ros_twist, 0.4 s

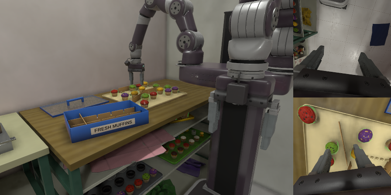R 85 -545 128, 1 1 -100, 37 -93 -1, 60. L 466 174 173, 0 0 -100, 0 100 0, 94. Base. Camera 849 275 358, -69 -66 -28, -69 72 -2

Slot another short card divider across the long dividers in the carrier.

right_twist: {linear: {x: -0.010, y: -0.002, z: -0.016}, angular: {x: -0.02, y: 0.00, z: 0.00}}
right_gripper: {position: 0.020}
left_twist: {linear: {x: 0.000, y: 0.000, z: 0.000}, angular: {x: 0.00, y: 0.00, z: 0.00}}
left_gripper: {position: 0.094}
cmd_vel: {linear: {x: 0.000, y: 0.000}, angular: {z: 0.000}}
